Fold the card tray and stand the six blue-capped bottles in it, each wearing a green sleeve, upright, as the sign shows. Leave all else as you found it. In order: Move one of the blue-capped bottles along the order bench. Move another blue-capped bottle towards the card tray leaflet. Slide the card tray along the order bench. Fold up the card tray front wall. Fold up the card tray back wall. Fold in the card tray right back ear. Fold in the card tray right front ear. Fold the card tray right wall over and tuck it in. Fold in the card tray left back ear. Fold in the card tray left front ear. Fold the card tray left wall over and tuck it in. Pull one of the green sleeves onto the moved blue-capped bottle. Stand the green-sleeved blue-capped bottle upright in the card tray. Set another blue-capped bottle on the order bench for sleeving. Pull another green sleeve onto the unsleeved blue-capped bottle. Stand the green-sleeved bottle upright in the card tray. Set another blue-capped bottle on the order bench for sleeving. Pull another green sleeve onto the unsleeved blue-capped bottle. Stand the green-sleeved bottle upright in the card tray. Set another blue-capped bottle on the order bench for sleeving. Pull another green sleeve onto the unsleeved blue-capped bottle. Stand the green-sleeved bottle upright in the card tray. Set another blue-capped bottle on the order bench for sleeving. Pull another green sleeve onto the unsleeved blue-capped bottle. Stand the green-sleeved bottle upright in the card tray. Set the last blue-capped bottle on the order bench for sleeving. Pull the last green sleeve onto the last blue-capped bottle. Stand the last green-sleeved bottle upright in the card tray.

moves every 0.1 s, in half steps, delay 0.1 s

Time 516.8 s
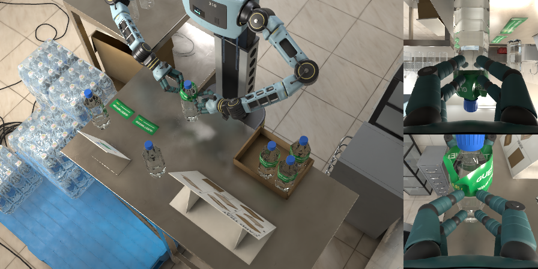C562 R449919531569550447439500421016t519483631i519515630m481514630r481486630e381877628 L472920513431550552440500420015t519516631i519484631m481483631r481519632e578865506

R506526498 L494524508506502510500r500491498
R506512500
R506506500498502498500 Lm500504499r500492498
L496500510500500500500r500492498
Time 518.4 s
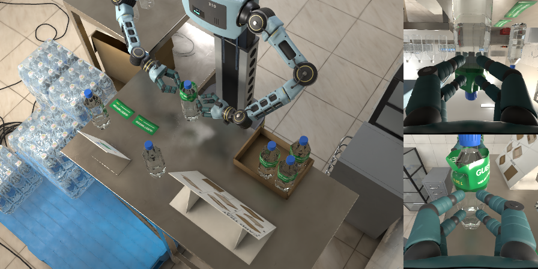C562 R445920533576528442439500421016t518484631i519516631m481516631r481484631e387886638 L474920511424529558439500421015t519516631i519484631m481484631r481515631e578868507

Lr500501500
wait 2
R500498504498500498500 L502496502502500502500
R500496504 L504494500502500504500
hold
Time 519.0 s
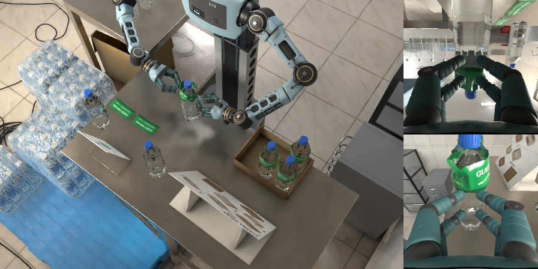C562 R445919533576527441439500421016t518484631i519516631m481516631r481484631e387887638 L474919511424528558439500421015t519516631i519484631m481484631r481516631e578869507

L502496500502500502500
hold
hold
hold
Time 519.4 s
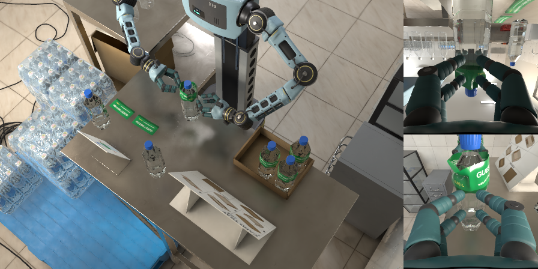C562 R445919533577526441439500421016t518484631i519516631m481516631r481484631e387887638 L474919510423526559439500421015t519516631i519484631m481484631r481516631e578869508

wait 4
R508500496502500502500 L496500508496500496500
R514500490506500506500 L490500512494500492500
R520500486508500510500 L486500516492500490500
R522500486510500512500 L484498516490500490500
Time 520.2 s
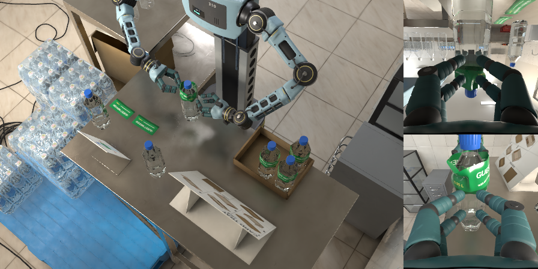C562 R446919532576528442439500421016t518484631i519516631m481516631r481484631e387887637 L474919511424528558439500421015t519516631i519484631m481484631r481516631e578869507

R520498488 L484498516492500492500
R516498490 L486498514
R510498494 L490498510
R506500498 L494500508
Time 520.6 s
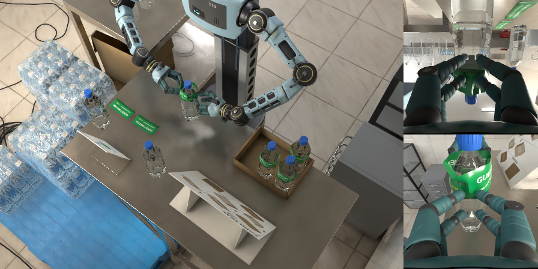C562 R449919530575534443439500421016t518484631i519516631m481516631r481484631e386885633 L471919513425534557439500421015t519516631i519484631m481484631r481516631e577868507

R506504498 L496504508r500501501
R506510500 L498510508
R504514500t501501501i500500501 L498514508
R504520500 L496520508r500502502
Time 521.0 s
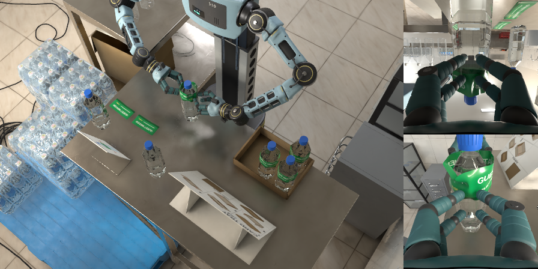C562 R449919530575534443439500421017t518483630i519517631m481516631r481484631e386886633 L471919513425534557440499420015t519516631i519484631m481484631r481515630e577868507

R504524498 L496524508
R504524498 L496524506
R506524498i500498500 L496524508r500504503
R506524498t499503499 L496522508r500505503
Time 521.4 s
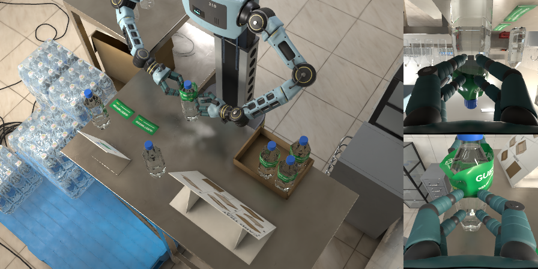C562 R449922530575534443439500420020t519482632i519518632m481516631r481484631e387887633 L471922513425534557440500420015t519516631i519484631m481484631r481513630e576870507

Rt499504499i500497499 L496518508r500506503
R504512498 Lr500507503
Ri500496499 Lr500508504
Rt500504499 Lr500509504
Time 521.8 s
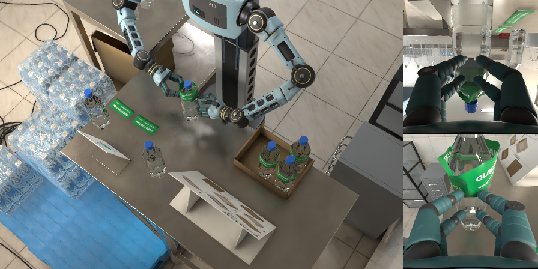C562 R449925530575533443439500420019t518483631i519518631m481516631r481484631e388888633 L471925513425534557440500420015t519516631i519484631m481484631r481513630e576871507

Ri500495499 Lr500509504
Rt500505499 Lr500510504
L494500506
R498502504i500494499 L502500500r500511503
R494500508t500505499 L510496494i500501500r500504502
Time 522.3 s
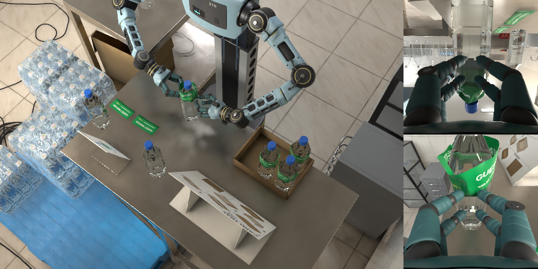C562 R449925530575533443439500421019t518483631i519518631m481516631r481484631e388888633 L472925513425534557440500420015t519516631i519484631m481484631r481514631e576871507

R492498508t500505499 L510488494t500498499i500504499m500503499r500497499
R494496508t500501500 L508478496r500492497
R498494506t500497500i500501500 L504470500
R500494504i500503500 L502468502t500502501i500499501m500499501r500499500
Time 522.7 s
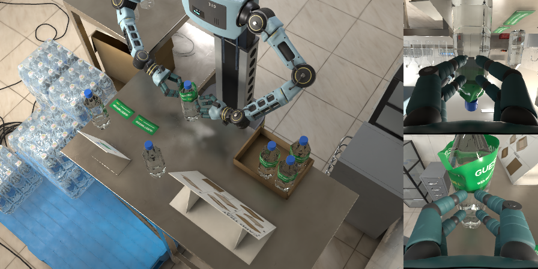C562 R448925531575534443439500421009t518488631i519513631m481516631r481484631e387888634 L473924512425534557439500421012t519514630i519487631m481485630r481514631e576870507

R500494502 L500466504t500500501i500502500m500501500r500498500
R500494502 L498468504t500499500
R504494500 L492476510t500501500i500499500m500499500r500501500
R508496496 L486486514t500499500m500500501r500503500
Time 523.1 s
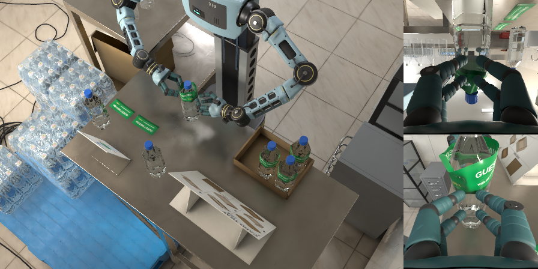C562 R448924531575534443439500421015t518484631i519515631m481516631r481484631e387887634 L473919512425534557439500421010t519514631i519488631m481486630r481511630e578867507

R510498494 L484492516r500503501
R510500494 L484498514t500499500
L490498510
Ri500501501 L492500510
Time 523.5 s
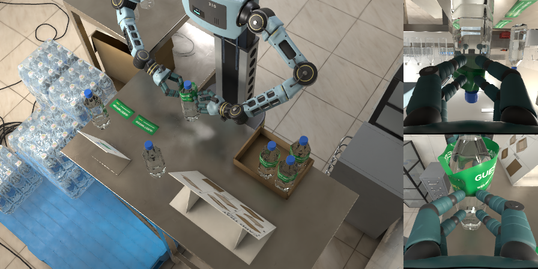C562 R449924530575534443439500421015t518484631i519515630m481516631r481484631e387888633 L471917513425534557439500421011t519514631i519486631m481486631r481512630e577867507

Rt500500501 Lr500502501
Lr500503501
hold
Rt500499501i500501501
Lm500501500r500503502
Lr500504502
Ri500501501
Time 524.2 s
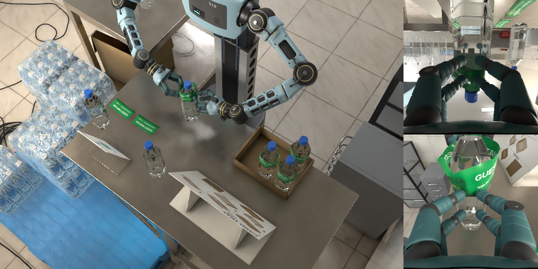C562 R449924530575534443439500421015t518485631i519516631m481516631r481484631e387888633 L470917513425534557439500421012t519514631i519486631m481486631r481513630e577868507

R506498498 L496504508
L496508506r500504503
R506496498t501498500 L498510506
Ri500501501 L498512506r500505503
R506496500 L498516506
R506494500t501499501 L498518506
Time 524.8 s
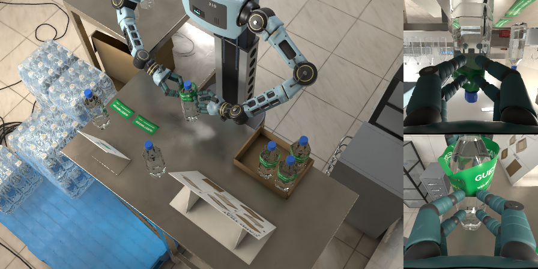C562 R449924530575534443439500421016t519484631i519516631m481516631r481484631e387888633 L471917513425533557439499420012t519514631i519486631m481486631r481513630e577868507

Ri500501501 L498518506m500502499r500506503
Rt500499501 L496516508
Lr500506503
R506496498 Lr500507503
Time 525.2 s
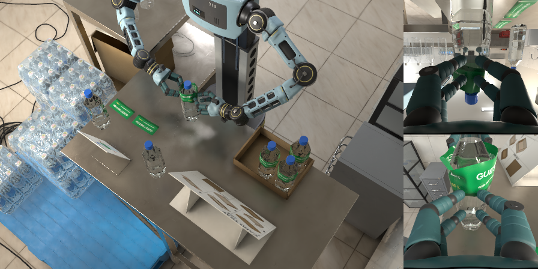C562 R449923530575534443439500421017t519484631i519517632m481516631r481484631e387887633 L471919513425533557439499420012t519514631i519486631m481486631r481513631e577869507

Lm500501500
Ri500499500 L494508510
Lr500507503
hold
Lr500507503
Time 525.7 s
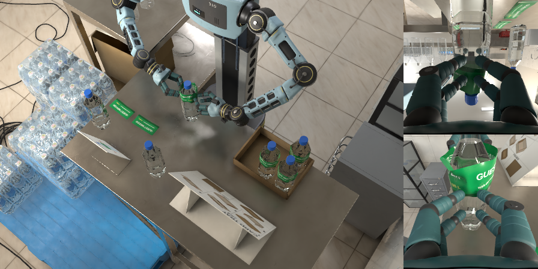C562 R449923530575534443439500421018t518484631i519517632m481516631r481484631e387887633 L471920513425533557440499420012t519514631i519486631m481487631r481513631e577869507

Ri500498499 L494508510r500507503
Rt501500500 L494510510m500500501
L494512510
R508498500t501501500 L496512510m500499501
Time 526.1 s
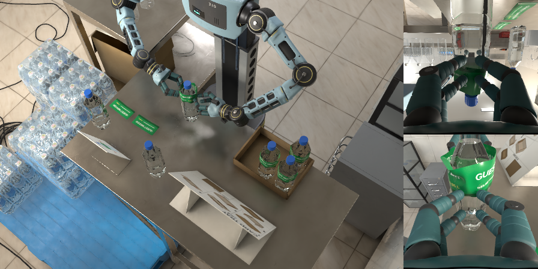C562 R449923530575534443439500421018t518482632i519516631m481516631r481484631e387887633 L471921513425533557440499420012t519514631i519486631m481487631r481515632e577869507

L496514510
R508500500 L494514510r500504502
R508502498t501502499 L494514508r500503501
R508504498i500498501 L494514508r500502501
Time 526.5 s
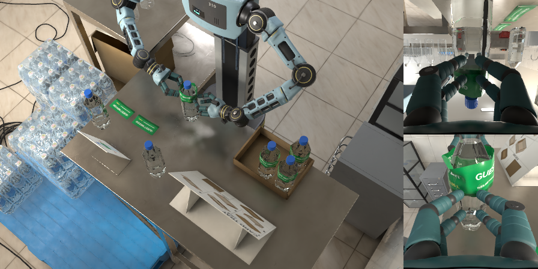C562 R449923530575534443439500421018t519482632i519516631m481516631r481484631e387887633 L471922513425533557440500420012t519514631i519486631m481486631r481517632e576870507

R508506498 L494514510
R508510500t500502500 L496514510r500501501
R508512500i500499501 L496514510m500501499r500500501
R508512500 L496514510
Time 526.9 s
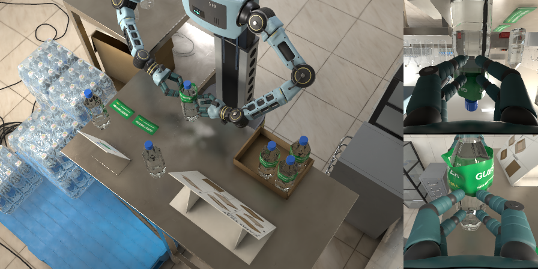C562 R449924530574533442439500421016t520484631i519516631m481516631r481484631e387888633 L471924513425533557440499420012t519514631i519486631m481485632r481517632e576871507

R508510500t499501500 Lr500499500
Rt499500500 L496508508r500498500
hold
Rt499499501i500497500 L496504508r500498500
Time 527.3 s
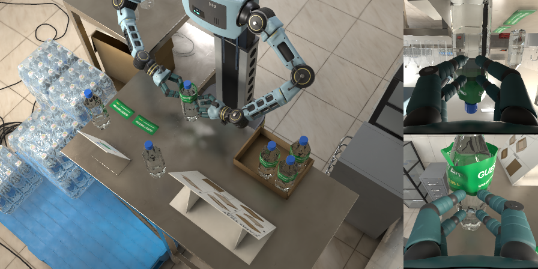C562 R449925530575533443439500421016t519485631i519517632m481516631r481484631e388888633 L471925513425533557440500420012t519514631i519486631m481486631r481517632e576872507

Lr500498499
Lr500497499
R506500500t500498501i500497499 L498502506
R498498506i500496499 L508500498m500501501
R488496514 L518496490t500507500i500493500m500494501r500503500
R478494522498500500500 L520488488496500494500t500519500i500481500m500479501r500518500
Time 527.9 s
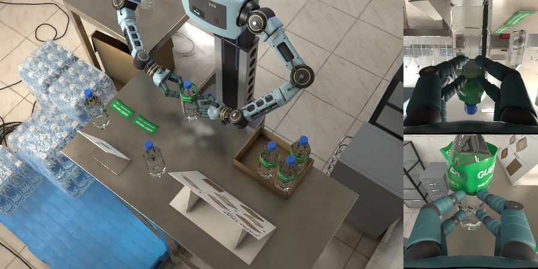C562 R449925530575534443439500421016t518485631i519517632m481516631r481484631e388888633 L471926513425534557439500421012t519514631i519486631m481486631r481515631e575872507

R472492526496500496500i500499499e496490528 L520480490492500488500t500529500i500471500m500469500r500530500
R470490528494500494500t500500499i500501499 L512476496488500484500t500535500i500464500m500464500r500537500
R468488528494500492500i500502500 L508474496486500484500m500474499r500527499
R468488528492500492500 L506474498486502484500i500484499
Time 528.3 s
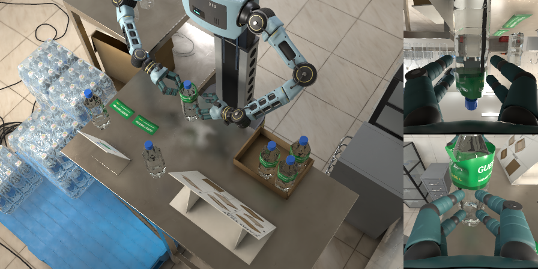C562 R445924533575531442439500421015t518484631i519514631m481516631r481484631e387887638 L474923511427540556439500421078t519548632i519454632m481454632r481546632e578867507

R470490526494500492500 L506474496488500484500m500494499
R478492520494500494500 L506480498490500488500
hold
R496498506498500498500
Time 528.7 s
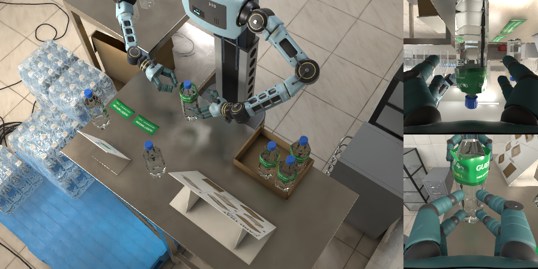C562 R440922537576527441439500421016t518484631i519515631m481516631r481484631e388886643 L475920510431549553439500421096t519556631i519444631m481444631r481556631e579863507

hold
hold
R500498502
hold
hold
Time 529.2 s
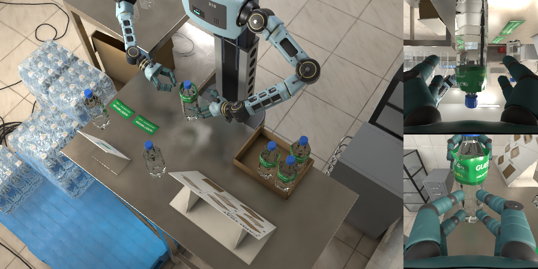C562 R440922537577526441439500421016t518484631i519515631m481516631r481484631e388887643 L475919510431550552439500421096t519556631i519444631m481444631r481556631e579863507

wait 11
L498498504
L484498516
L468498528
L454500540
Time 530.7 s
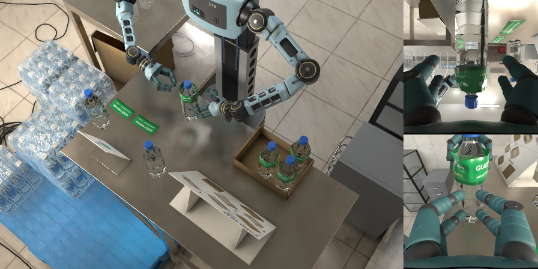C562 R440922537577526441439500421016t518484631i519515631m481516631r481484631e388886643 L473919511431550553439500421096t519556631i519444631m481444631r481556631e578864507

L446498544
L446498546
L448498544500500500500
L462498534
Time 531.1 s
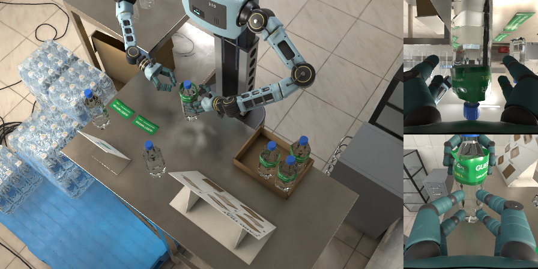C562 R440922537577526441439500421016t518484631i519515631m481516631r481484631e388886643 L466919517431550553439500421096t519556631i519444631m481444631r481556631e575867505

hold
hold
hold
hold
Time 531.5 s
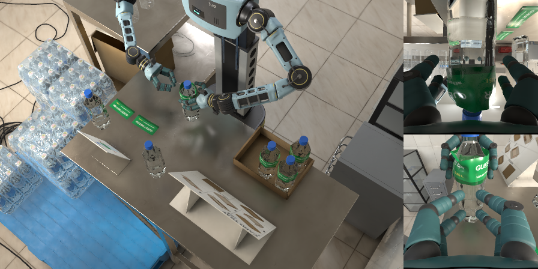C562 R440922537577526441439500421016t518484631i519515631m481516631r481484631e388886643 L462919520431550553439500421096t519556631i519444631m481444631r481556631e572869504

L502502500
L504506500t500495500i500505500m500505500r500495500
hold
Lt500495500i500505500r500495500
L502500500t500495500i500505500m500505500r500495500
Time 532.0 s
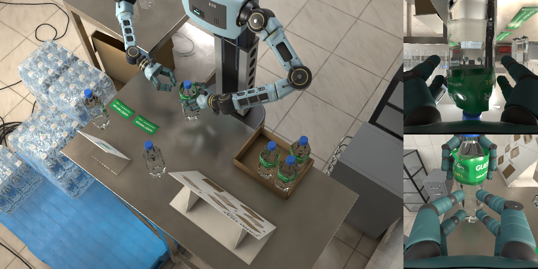C562 R440922537577526441439500421016t518484631i519515631m481516631r481484631e388886643 L462920520431550553439500421089t519553631i519447631m481447631r481553631e572870504

Lt500495500i500505500m500505500r500495500
Lt500495500i500505500m500505500r500495500
Lt500495500i500505500m500505500r500494500
Lt500495500i500505500m500505500
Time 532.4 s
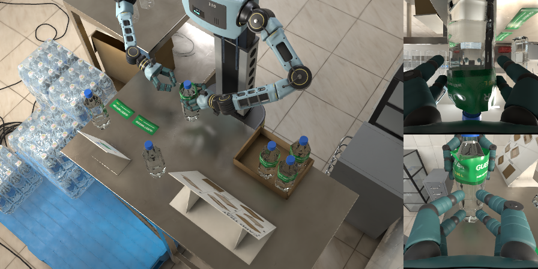C562 R440922537577526441439500421016t518484631i519515631m481516631r481484631e388886643 L462920520431550553439500421077t519546631i519453631m481453631r481548631e572870504

Lt500495500i500505500m500505500r500494500
Lt500495500i500505500m500505500r500494500
Lt500495500i500505500m500505500r500499500
Lt500501500i500505500
